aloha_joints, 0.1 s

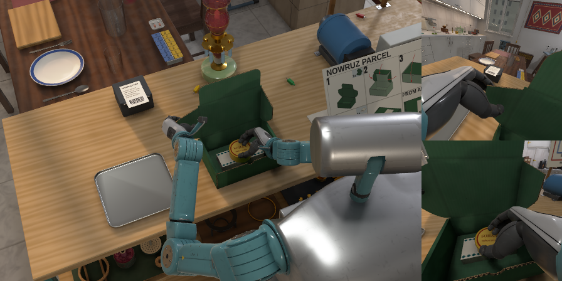R joints 52 17 -73 96 0 -69 123, 549 25 79, 35 58 -74, 86 -51 1, 40, tips 15 19 124, 21 75 125, 4 73 125. L joints 37 23 -24 101 12 -63 89, 636 181 183, 51 -59 -62, -76 -66 0, 39, tips 15 -20 124, 21 -74 125, 4 -74 125. Torso joints 346. Base. Camera -350 465 1367, 59 -22 -78, -39 -92 -4
[0.641, 0.407, -0.417, 1.766, 0.211, -1.101, 1.557, 0.41, 0.015, -0.020, 0.124, 0.021, -0.074, 0.125, 0.004, -0.074, 0.125, 0.909, 0.291, -1.282, 1.676, 0.006, -1.212, 2.154, 0.42, 0.015, 0.019, 0.124, 0.021, 0.075, 0.125, 0.004, 0.073, 0.125, 0.346, 0.000, 0.000, 0.000]

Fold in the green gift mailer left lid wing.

[0.564, 0.422, -0.410, 1.859, 0.177, -1.119, 1.586, 0.41, 0.015, -0.020, 0.124, 0.021, -0.074, 0.125, 0.004, -0.075, 0.125, 0.904, 0.290, -1.283, 1.665, 0.014, -1.207, 2.156, 0.44, 0.015, 0.018, 0.125, 0.021, 0.075, 0.125, 0.002, 0.078, 0.127, 0.345, 0.000, 0.000, 0.000]
